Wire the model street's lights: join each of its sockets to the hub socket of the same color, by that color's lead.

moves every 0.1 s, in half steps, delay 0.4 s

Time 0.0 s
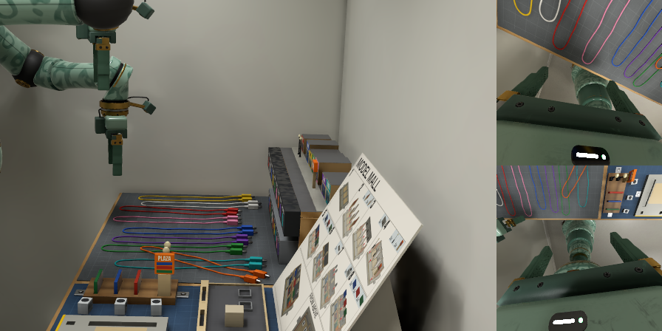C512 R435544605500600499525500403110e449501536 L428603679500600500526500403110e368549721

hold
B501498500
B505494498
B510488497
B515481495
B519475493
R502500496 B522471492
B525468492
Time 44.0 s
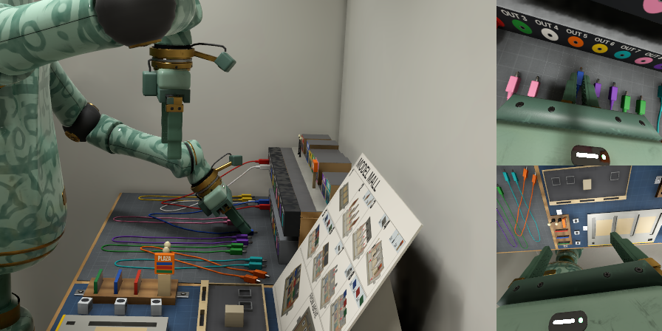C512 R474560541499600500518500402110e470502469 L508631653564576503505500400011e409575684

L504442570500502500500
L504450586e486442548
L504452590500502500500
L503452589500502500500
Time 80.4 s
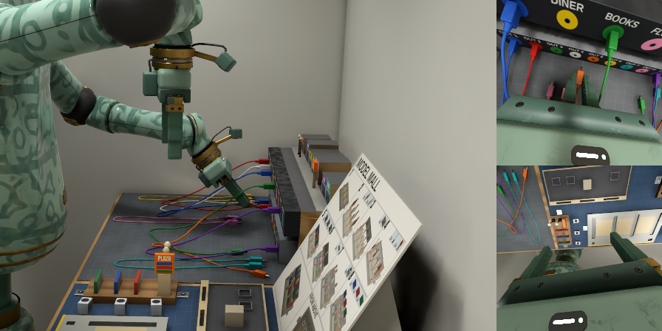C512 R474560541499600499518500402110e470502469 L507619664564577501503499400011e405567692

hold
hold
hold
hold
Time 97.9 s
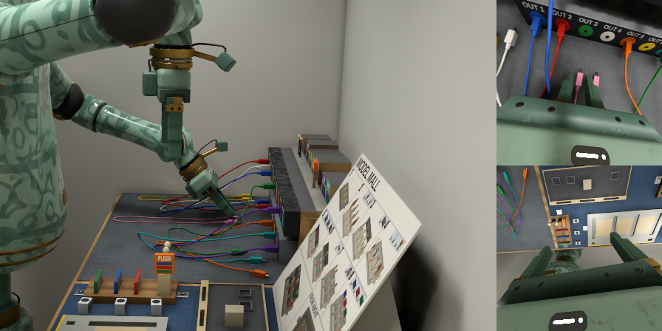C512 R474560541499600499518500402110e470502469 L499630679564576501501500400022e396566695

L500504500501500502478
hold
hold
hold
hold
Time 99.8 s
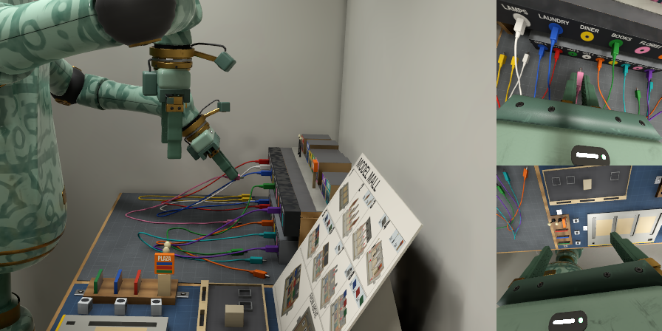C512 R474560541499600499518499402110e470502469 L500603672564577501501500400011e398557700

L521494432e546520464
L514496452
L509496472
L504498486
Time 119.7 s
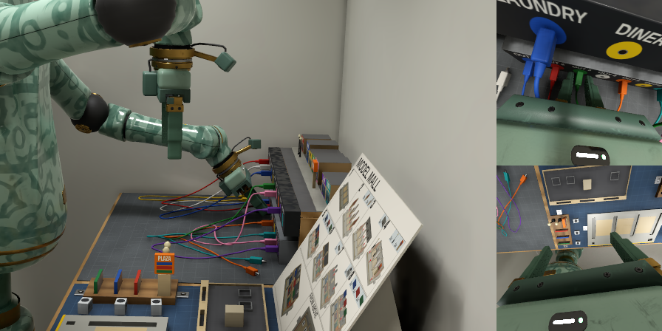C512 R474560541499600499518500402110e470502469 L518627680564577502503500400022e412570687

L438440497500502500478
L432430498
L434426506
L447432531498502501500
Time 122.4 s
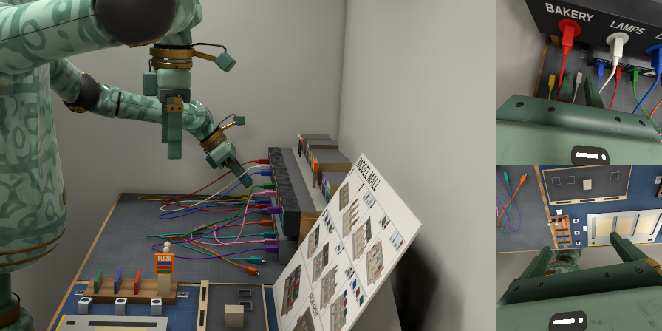C512 R474560541500600499518500402110e470502469 L509620714564576500499500400019e406561697

L506528499
L503524498
L503518501
L502510499
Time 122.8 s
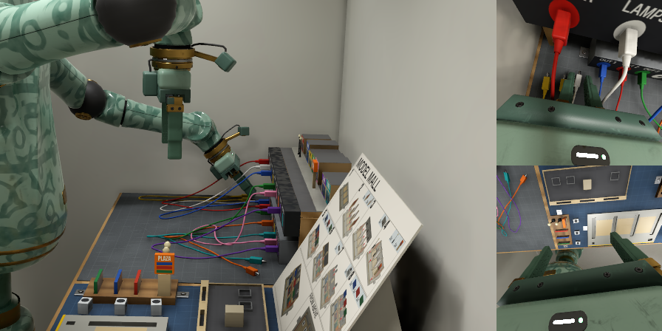C512 R474560541499600499518500402110e470502469 L512627713564576500500500400019e410564692

hold
L498502501500500500481
hold
L498502501
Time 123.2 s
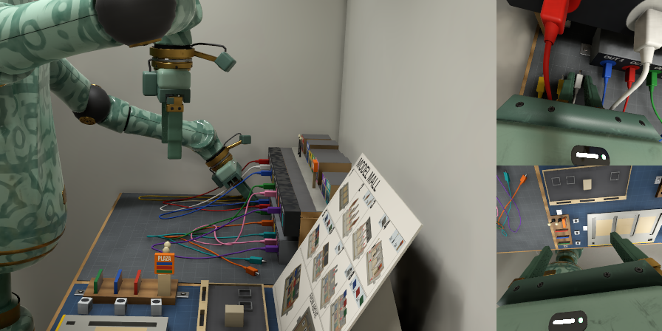C512 R474560541500600499518500402110e470502469 L513631713564576500500500400019e412566690

hold
hold
hold
L496480500
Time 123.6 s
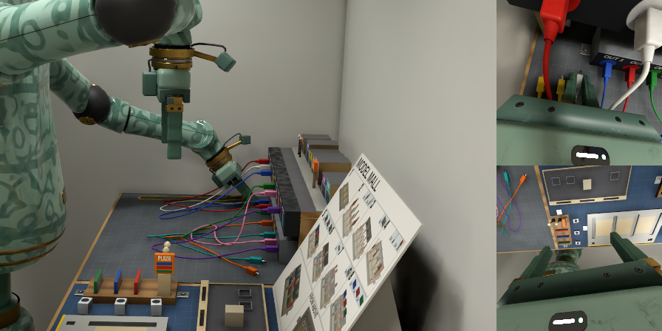C512 R474560541499600499518500402110e470502469 L513631713565576500500500400011e412566690

L488458500
L474432499
L460418498
L449408495
L444408487498500501500
L448424459
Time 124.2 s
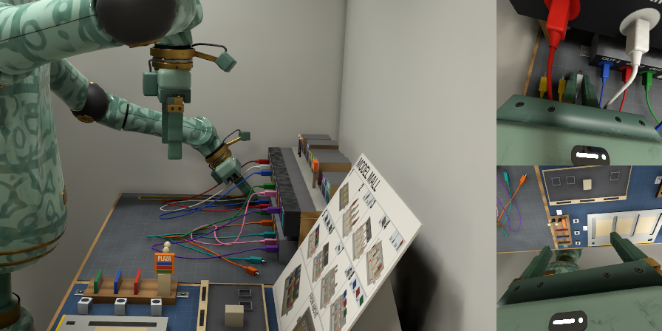C512 R474560541499600499518500402110e470502469 L511626713564577500500500400011e407563695

L460442431
L477468405500500500500
L489490395500498500500
L497500388
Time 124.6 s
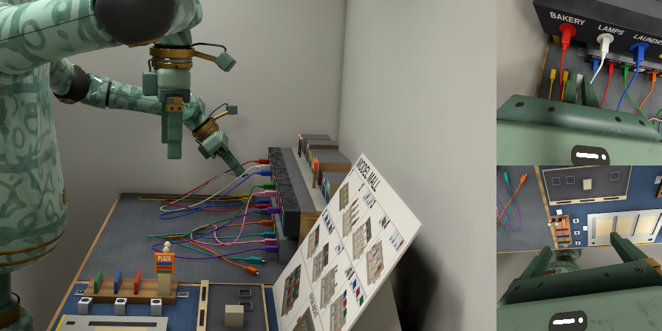C512 R474560541499600499518500402110e470502469 L502610712564576501501500400011e396554702

L497502388
L497502388
L501508395
L523534433
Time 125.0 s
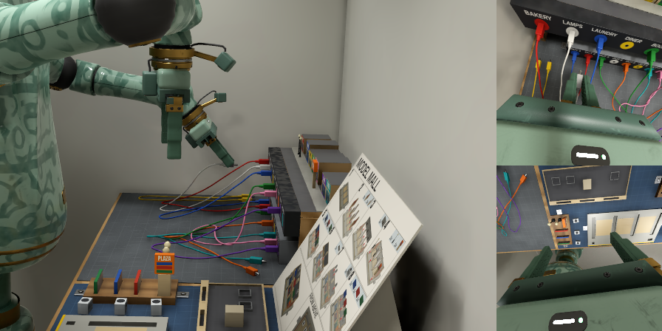C512 R474560541499600499518500402110e470502469 L497602695564577502502501400011e390549705

L546564471497498499500
L553574495
L548564502500500500500
L536544502
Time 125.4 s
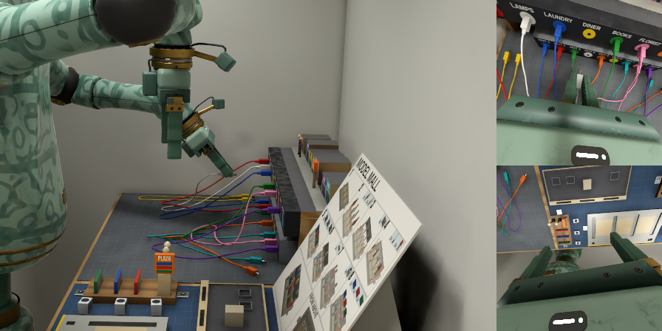C512 R474560541499600499518500402110e470502469 L496603673564577502502501400011e394558700

L524526502
L510514501
hold
hold
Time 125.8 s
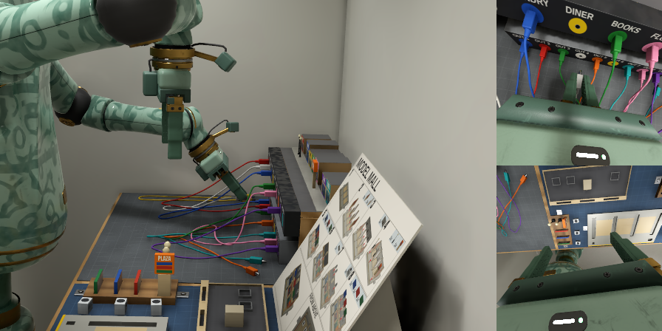C512 R474560541499600499518499402110e470502469 L506616669564577501503500400011e402568692

hold
hold
hold
hold
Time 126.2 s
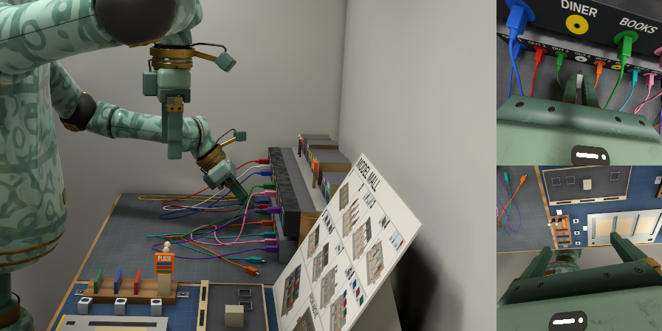C512 R474560541499600499518500402110e470502469 L509620669564577502503500400011e405570690

L499498503
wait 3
L507512500
L514524501
L522528501
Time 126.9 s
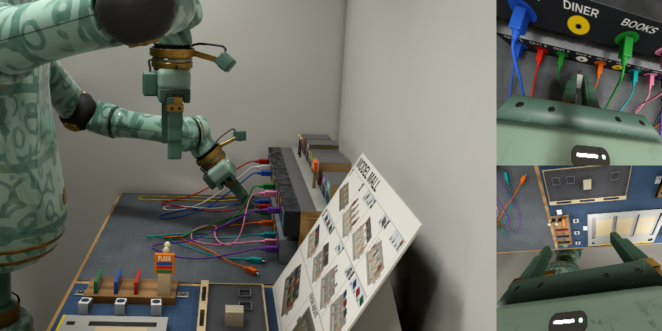C512 R474560541499600499518500402110e470502469 L509620669564577502503500400011e405570690

L522524501
L522516501
L523506500
L523500500
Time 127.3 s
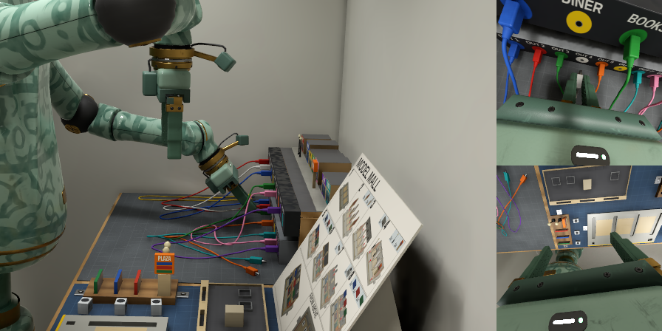C512 R474560541499600499518500402110e470502469 L511623670564577502503500400011e406571689

L523500500
L523498500
L524496502
hold
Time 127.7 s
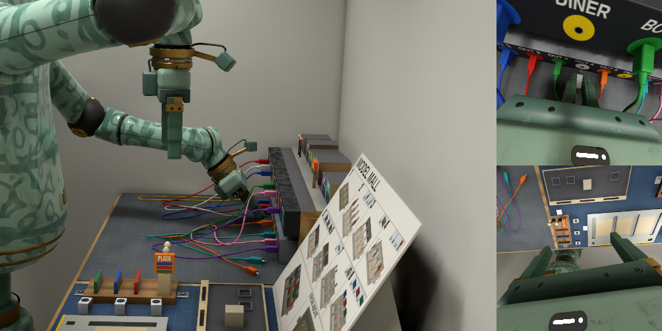C512 R474560541500600499518500402110e470502469 L516626670564577502503500400011e411573685

L516496504
hold
hold
L506496506
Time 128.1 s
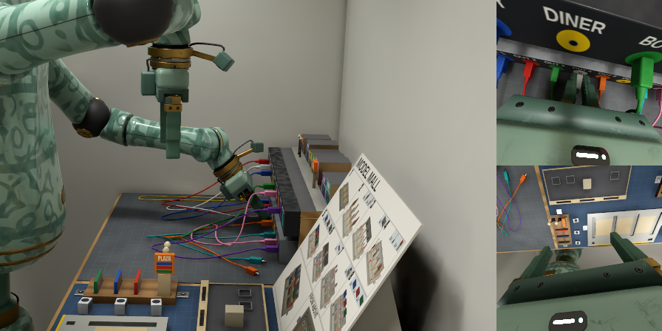C512 R473560541500600500518500402110e470502469 L519627669563578501502500400011e414573683

L498496504500498496511
L498496504
hold
L498498501500498500500
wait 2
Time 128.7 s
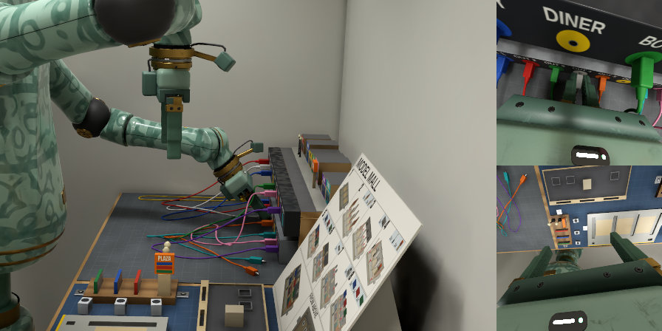C512 R474560541499600499518500402110e470502469 L519626670564577501502500400022e414573684

L484486500
L467470499
L448454498
L439442499
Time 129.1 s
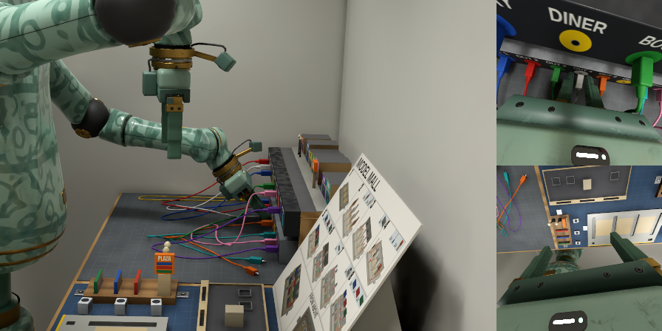C512 R474560541499600499518500402110e470502469 L519626670565576502503500400022e413573684

L433432500
L430428504498500501478e448448554
L440434528
L457444558
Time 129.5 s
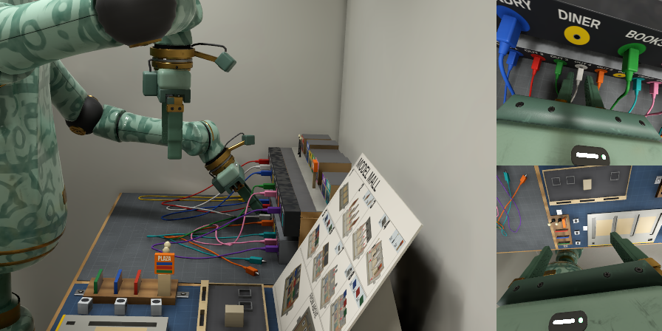C512 R474560541499600499518500402110e470502469 L513621670565576502503500400022e408571688

L482462585501500502500
L504478597
L514486603
L515490605500498500500
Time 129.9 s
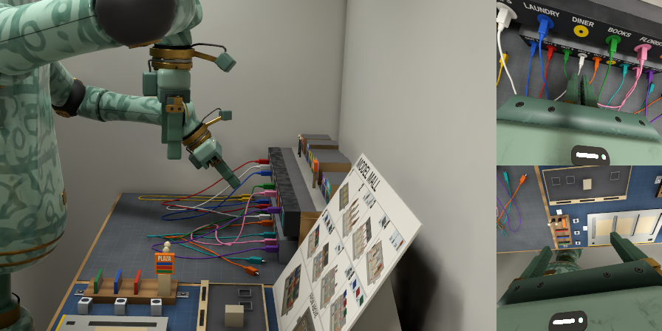C512 R474560541499600500518500402110e470502469 L499606673565576502503500400000e395558701

L515494605
L515502600
L518530582
L519560561
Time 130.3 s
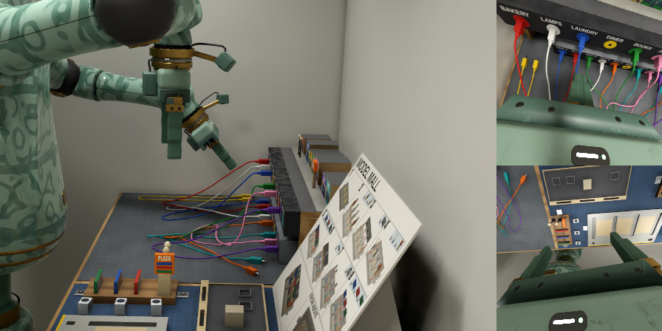C512 R474560541499600500518500402110e470502469 L499601694564577502503500400000e393550704

L516574532
L512570512502498499500
L507554500
L502534499502498499522
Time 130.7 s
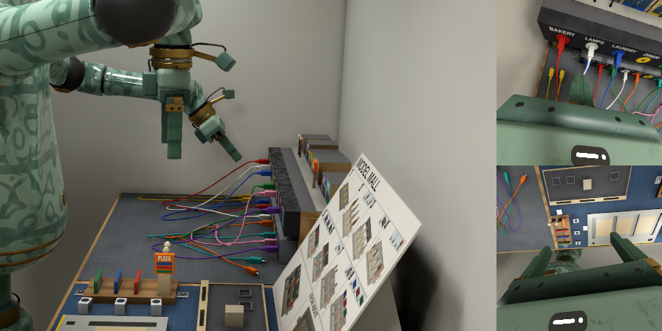C512 R474560541500600500518500402110e470502469 L502603711564577502504500400000e395550704

L499516498
L499506498500500500500
hold
hold
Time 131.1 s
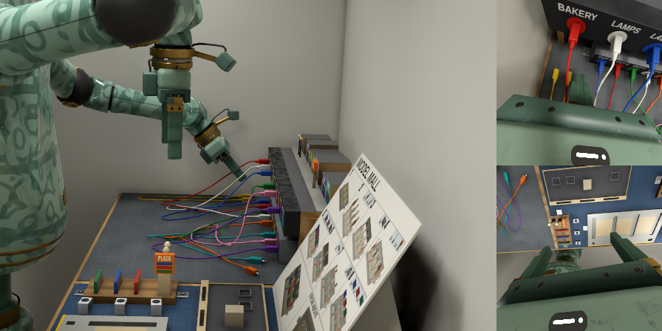C512 R474560541499600499518500402110e470502469 L505617715564577503504500400000e400558700

hold
hold
hold
L503518501500500500497
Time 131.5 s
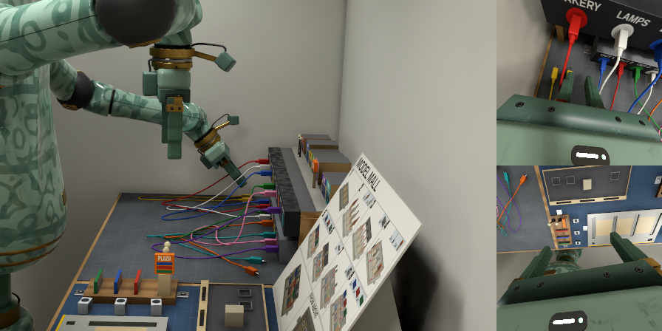C512 R474560541499600499518500402110e470502469 L505619715564577503505500400022e401559699

L506534503
L508538514
L507528528
L506522529
L503522521
L503522512
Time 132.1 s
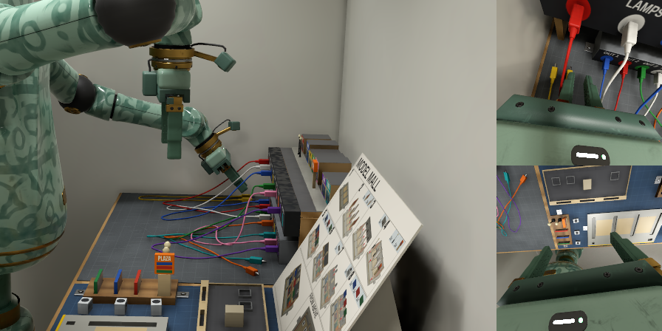C512 R474560541499600499518500402110e470502469 L506625716564577503504500400019e404562697

L501520506
L500514500
hold
hold
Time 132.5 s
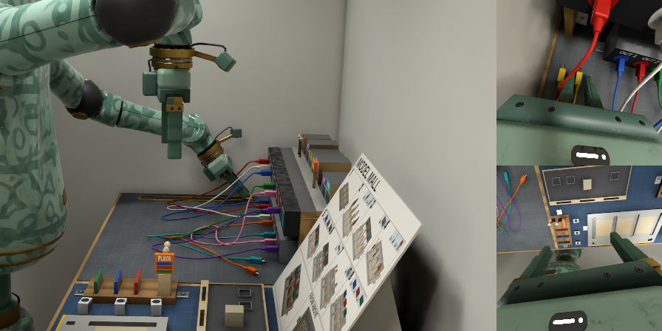C512 R474560541500600499518500402110e470502469 L507629721564577503504500400019e408564694

L500500500500500500481
hold
hold
hold
hold
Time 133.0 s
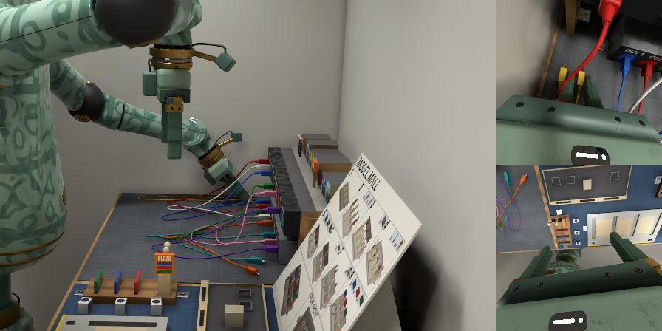C512 R474560541500600499518500402110e470502469 L507631721564576503505500400019e409565693

hold
L496480500
L493458500
L488432500
L483414498
L479400496
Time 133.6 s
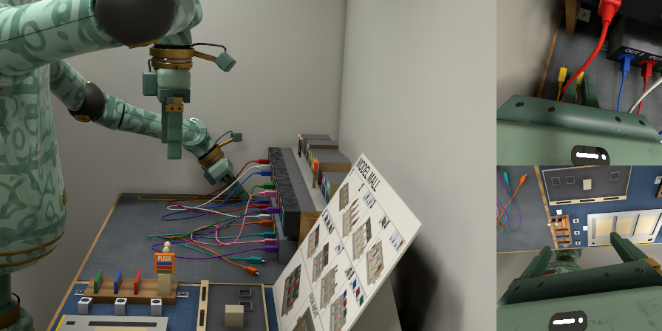C512 R474560541499600499518500402110e470502469 L507630721564576503505500400011e408564694

L479400487
L479416461
L481434432500502500500
L486466409
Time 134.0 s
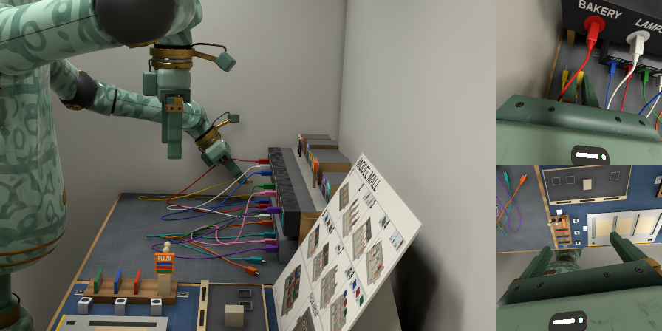C512 R474560541499600499518500402110e470502469 L504614721564576503505500400011e400556701

L492488396498502501500
L495502392
L495504392
L493504393
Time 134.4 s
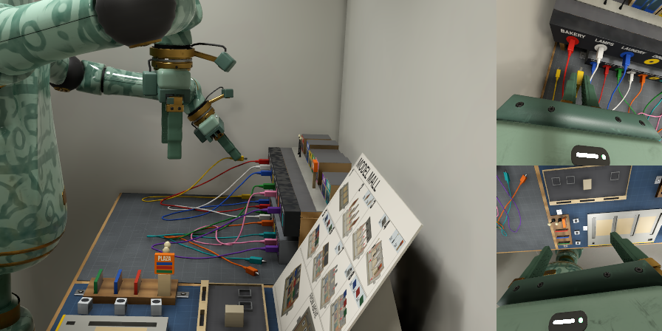C512 R474560541499600499518500402110e470502469 L501601712564576504505501400011e394549705

L494504395500502500500
L492504396
L493506393
L494504395
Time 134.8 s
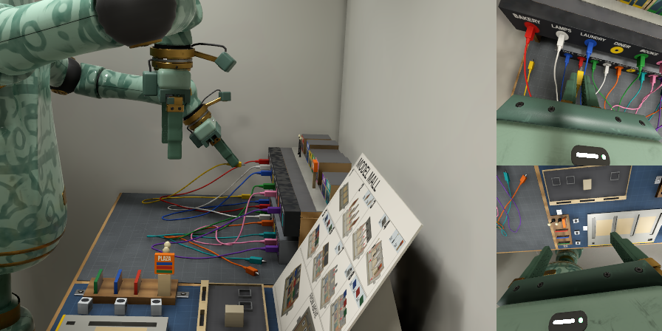C512 R474560541499600499518500402110e470502469 L499601690564577503504500400011e393550704

L495504396
L494510399
L499518408
L523542445499502498500
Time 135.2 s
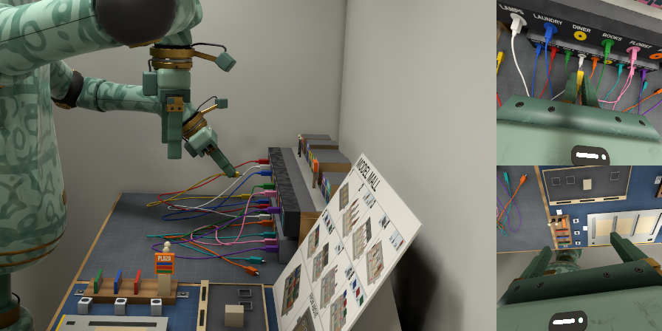C512 R474560541499600499518500402110e470502469 L498602668564577503503500400011e397558700

L546566480
L554570501
L549560504500500500500
L533542504
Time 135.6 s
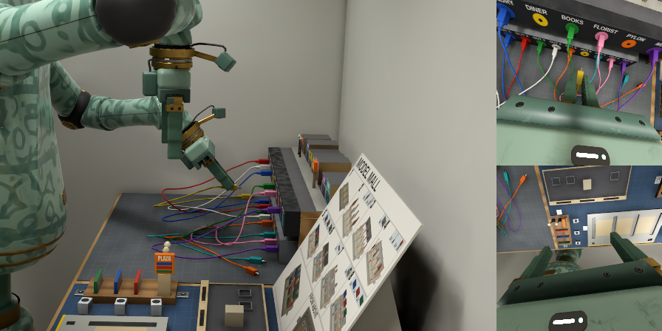C512 R474560541500600499518500402110e470502469 L499606647564577502503500400011e405571689

L520526502
L509510504
hold
hold
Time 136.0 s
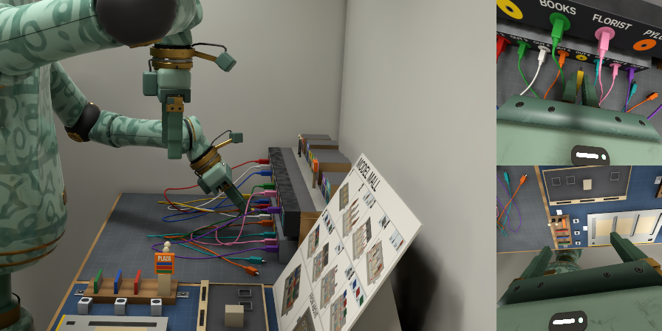C512 R474560541499600499518500402110e470502469 L509619647564577502503500400011e410576682

L500500500
hold
hold
hold
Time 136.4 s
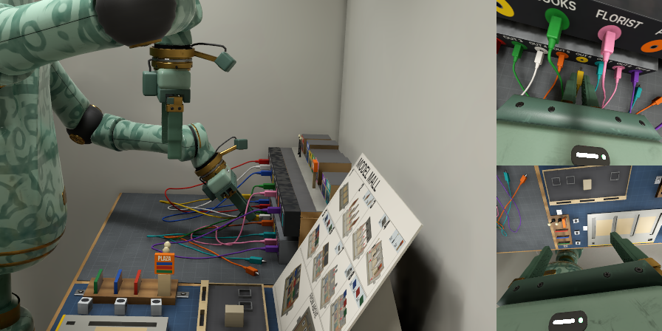C512 R474560541499600499518500402110e470502469 L510620648564577502503500400011e411576682

L507512500
L513524499
L520528498
L521526500
L522518499
L522506499
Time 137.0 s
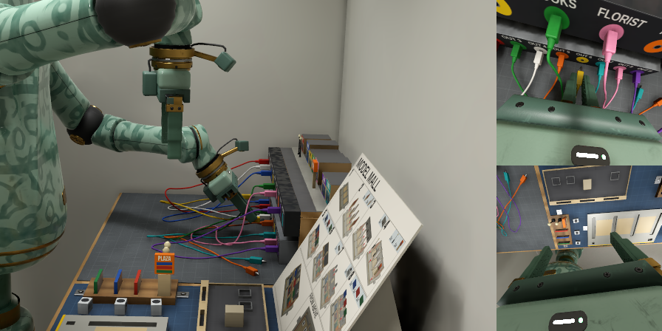C512 R474560541500600499518500402110e470502469 L511622648564577502503500400011e411577681

L524498502
L526498501
L532500502
L532502502
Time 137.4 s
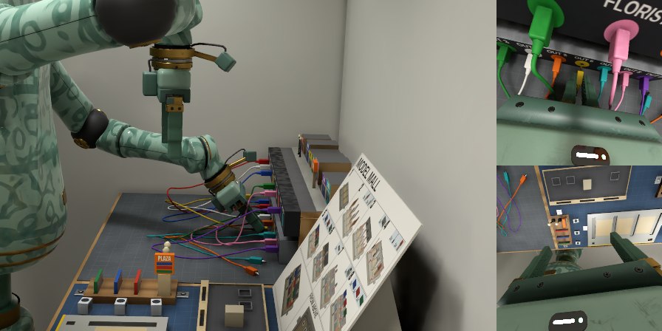C512 R474560541499600499518500402110e470502469 L516627647564577502502500400011e415578678

L524502502
hold
hold
hold
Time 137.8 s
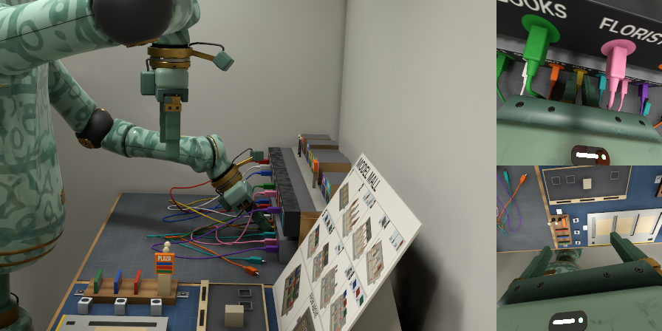C512 R473560541500600500518500402110e470502469 L519627647564577502502500400011e418578676

L511502503
L499502503499500498511e492496507
L498502501e493496509
hold
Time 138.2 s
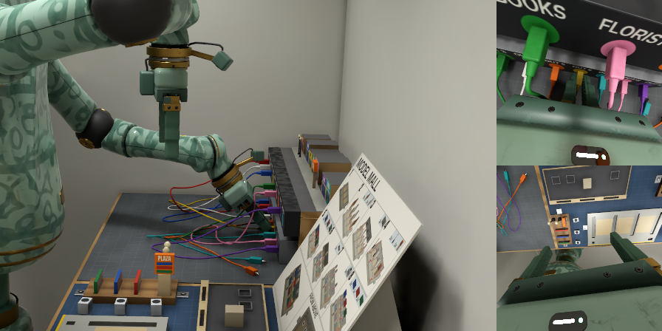C512 R473560541500600500518500402110e470502469 L519627647563577502502500400011e419578676

L497498499
hold
hold
hold
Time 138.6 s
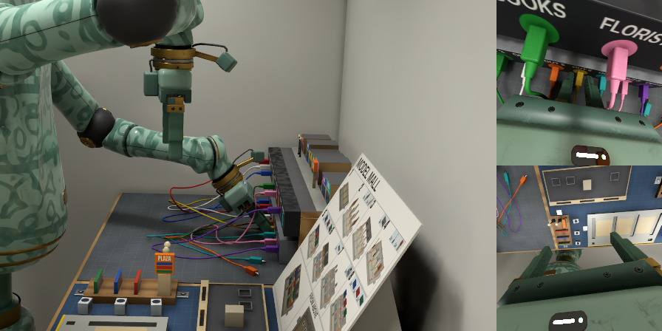C512 R474560541499600499518500402110e470502469 L519627647564577501502500400022e418577677

hold
hold
L497500499
hold
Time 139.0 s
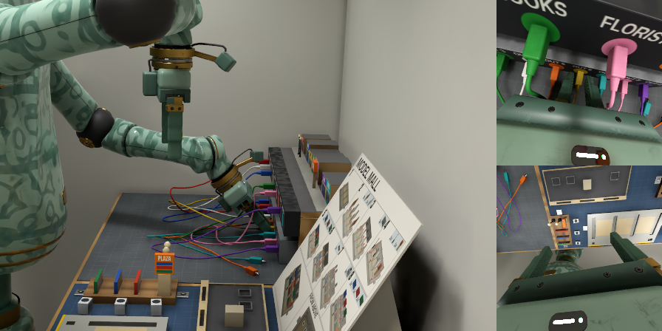C512 R474560541499600499518500402110e470502469 L519627647564577501502500400022e418577677

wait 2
L483484498
L465468500500498500500
L446448499499496498500
L434434499500492500500
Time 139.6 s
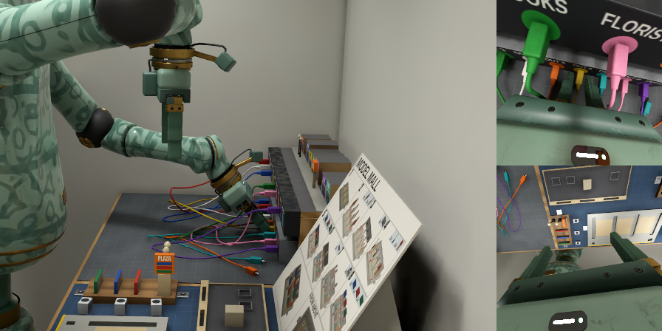C512 R474560541499600499518500402110e470502469 L518627647564577502502500400022e418577677

L429422502500490500500
L431420513500486500500
L446434543500484500500
L466452576500482500500
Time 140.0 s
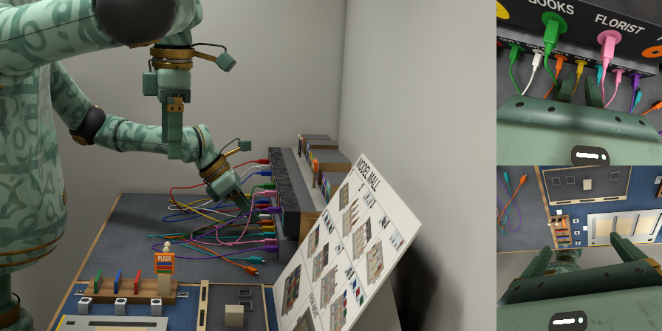C512 R474560541499600499518500402110e470502469 L510619647564576503504500400022e413577681

L487472600500482500500
L501486608500484500478
L507492612501484502500e480454537
L510492612500486500500
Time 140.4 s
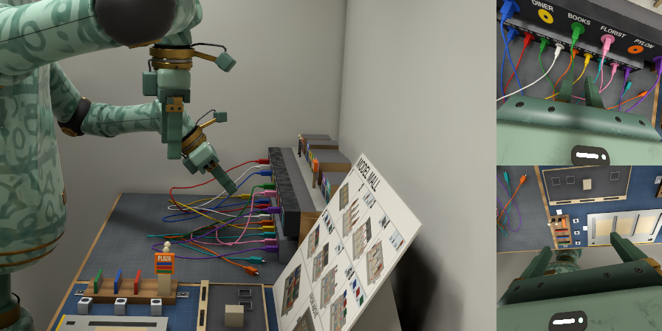C512 R474560541499600500518500402110e470502469 L498605653564576509514500401022e405573688

L510490612500486500500
L508492613500486500500
L507492612500486500500
L507494612502486499500
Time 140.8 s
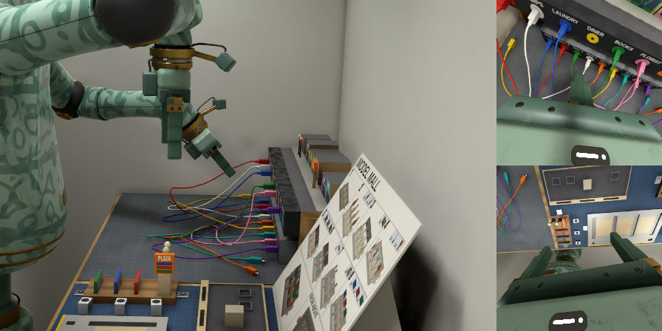C512 R474560541499600500518500402110e470502469 L498602675562577517526500403000e399564696

L510496612502484499500
L511506610500484500500
L512532595500488500500
L512558579
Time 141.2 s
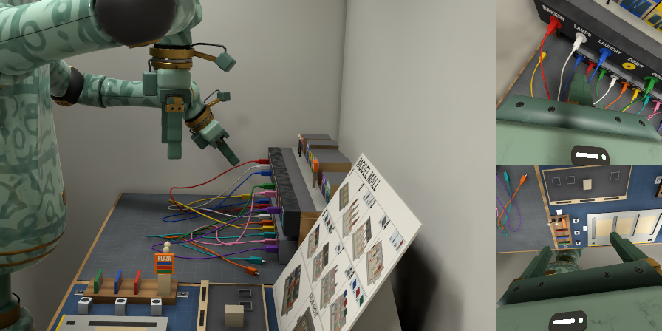C512 R474560541499600500518500402110e470502469 L500601699560577522535499406000e396557701

L511574558
L510570541
L507554524
L503536512502500499522
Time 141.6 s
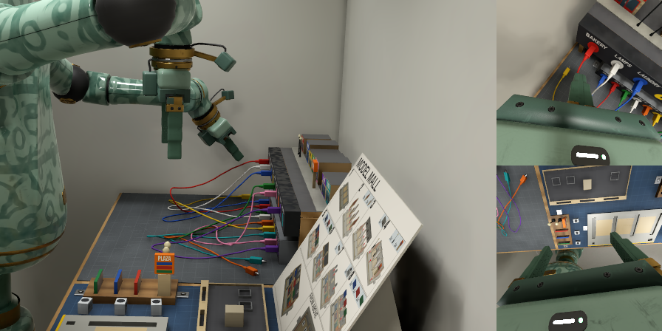C512 R474560541500600500518500402110e470502469 L503607722558577528544499410000e399557700

L500518504
hold
hold
hold
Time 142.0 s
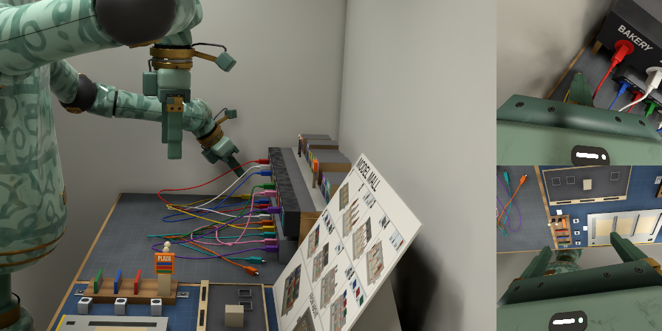C512 R474560541499600499518500402110e470502469 L504618728558577528544500410003e403561697

hold
hold
hold
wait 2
L502498499
